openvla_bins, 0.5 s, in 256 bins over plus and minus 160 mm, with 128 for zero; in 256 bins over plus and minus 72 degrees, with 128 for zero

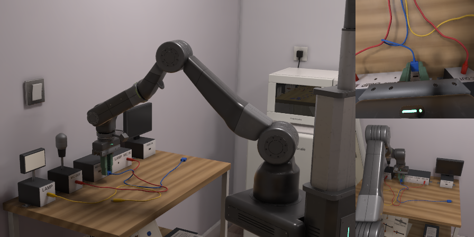R -265 195 1917, -1 97 23, -50 20 -85, 19. Base. Camera 667, 1 -97 -22

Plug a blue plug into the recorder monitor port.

120 126 133 127 128 128 0 128 128 128
